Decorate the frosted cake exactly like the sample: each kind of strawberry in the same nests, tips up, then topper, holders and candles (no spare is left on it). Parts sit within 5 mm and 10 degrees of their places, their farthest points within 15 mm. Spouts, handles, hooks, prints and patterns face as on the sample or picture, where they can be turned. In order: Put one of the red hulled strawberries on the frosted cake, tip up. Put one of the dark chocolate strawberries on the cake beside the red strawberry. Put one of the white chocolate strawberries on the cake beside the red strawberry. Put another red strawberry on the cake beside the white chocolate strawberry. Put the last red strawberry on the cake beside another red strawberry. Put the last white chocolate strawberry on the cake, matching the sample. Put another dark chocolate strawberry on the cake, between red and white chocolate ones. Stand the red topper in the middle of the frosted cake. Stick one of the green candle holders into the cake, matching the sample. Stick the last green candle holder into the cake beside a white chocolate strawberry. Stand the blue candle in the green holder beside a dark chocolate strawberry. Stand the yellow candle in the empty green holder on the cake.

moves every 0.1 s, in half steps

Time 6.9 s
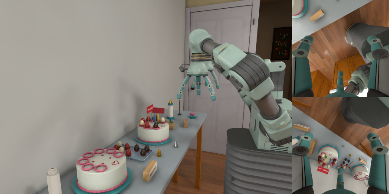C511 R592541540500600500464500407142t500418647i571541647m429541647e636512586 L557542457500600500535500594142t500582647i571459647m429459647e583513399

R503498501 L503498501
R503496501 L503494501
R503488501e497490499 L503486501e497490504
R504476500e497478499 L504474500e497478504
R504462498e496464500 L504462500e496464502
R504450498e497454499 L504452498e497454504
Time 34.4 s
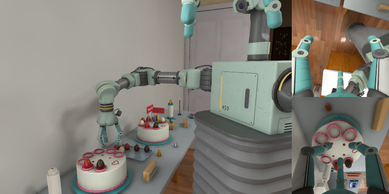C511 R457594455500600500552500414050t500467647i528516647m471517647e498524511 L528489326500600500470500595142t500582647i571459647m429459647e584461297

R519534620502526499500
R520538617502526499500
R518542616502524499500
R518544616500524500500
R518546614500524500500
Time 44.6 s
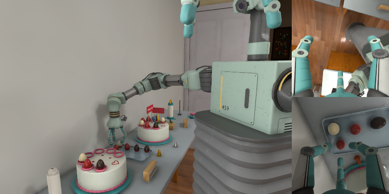C511 R454618512500600500542500409050t500467647i529517647m471517647e517532532 L528489326500600500470500595142t500582647i571459647m429459647e584461296

hold
hold
R503516496t500504500i496498500m504497500
R503534496t500505500i495497500m505497500
R503548496t500505500
R502544499t500505500i495497500m505497500
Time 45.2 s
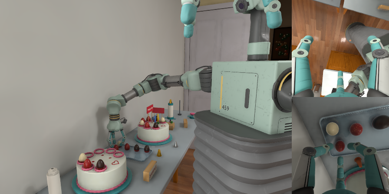C511 R454623511500600500542500409041t500471647i525514647m475514647e515534531 L528489326500600500470500595142t500582647i571459647m429459647e584461296

R502528499t500505500i495497500m505497500
Rt500505500m505497500
Rt500505500i495497500m505497500
R504496498t500505500i495497500m505497500
Rt500505500i495497500m505497500
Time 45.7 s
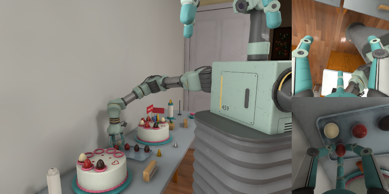C511 R454627511500600500542500409028t500478647i519511647m481511647e515536530 L528489326500600500470500595142t500582647i571459647m429459647e584461296

Rt500502499i497498498m504498498
Rt500504497i494496496m507496496
hold
Ri494497497m505497497
R504494498
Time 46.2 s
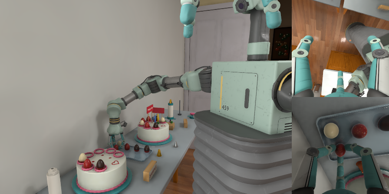C511 R454627511500600500542500409026t500478646i519510646m483510646e515536530 L528489326500600500470500595142t500582647i571459647m429459647e584461297

R504484498
R503470496
R496448488
R491430473500502500500
R480418445e476468483
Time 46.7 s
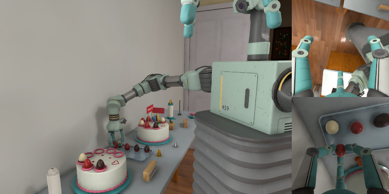C511 R453620510500600500542500409026t500479646i519510646m482510646e515533531 L528489326500600500470500595142t500582647i571459647m429459647e584461296

R472416422500504500500
R464422402
R461432394500504500500
R459442386
R459448386500504500500
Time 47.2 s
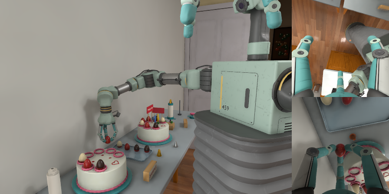C511 R445605490500600500540500408026t500479646i519510646m482510646e506528522 L528490326500600500470500595142t500582647i571459647m429459647e584461296

R458454385500504500500
R457462383500504500500
R456470381500504500500
R457480383
R462496396
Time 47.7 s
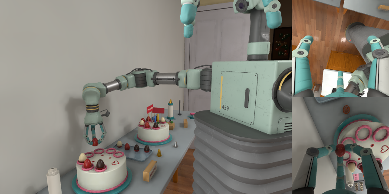C511 R436597464500600500537500407026t500479646i519510646m482510646e493525503 L528489326500600500470500595142t500582647i571459647m429459647e584461296

R472512416500502500500
R484524450
R496526478
R501524497
R504520503
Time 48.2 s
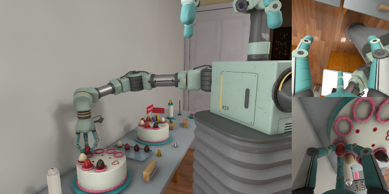C511 R431602452501600500536500407026t500479646i519510646m482510646e489529492 L528490326500600500470500595142t500582647i571459647m429459647e584461296

R504512503
hold
hold
hold
hold
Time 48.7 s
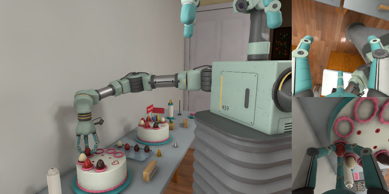C511 R431604453500600500536500407026t500479646i519510646m482510646e489530492 L528489326500600500470500595142t500582647i571459647m429459647e584461296

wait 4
R503498501
hold
hold
R503494501t500502500i497498499m502498499
R503492501t500500499i499500500m501500500
R503482501t500499500i501501500m499501500
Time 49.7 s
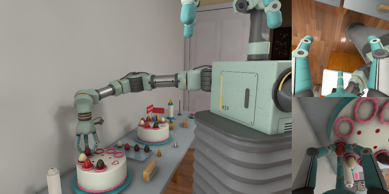C511 R431603453500600500536500407027t500478646i519511647m482510647e489530492 L528489326500600500470500595142t500582647i571459647m429459647e584461296

R505470502t500497500i503502500m498502500
R510448511t500496500i504502500m497502500
R520436526500496500500t500492500i507504500m492505500
R537442556500494500500t500492500i508504500m491505500
R554462582500492500500
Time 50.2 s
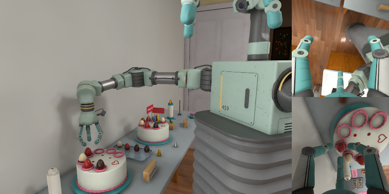C511 R435593459500600500539500408045t500469646i527515647m474515647e491524498 L528490326500600500470500595142t500582647i571459647m429459647e584461296

R567488603500492500500t500497501i504502500
R572508609500490500500
R570522610500490500500t500499500
R569532608500490500500
R569538607500490500500
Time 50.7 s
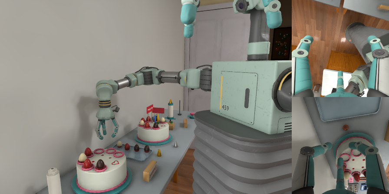C511 R450597483500600500545500411050t500467646i529516647m471517647e505524521 L528489326500600500470500595142t500582647i571459647m429459647e584461296

R569544604499490498500
R569548602500490500500
R568550600500492500500
R567554599502492499500
R562556594502492499500
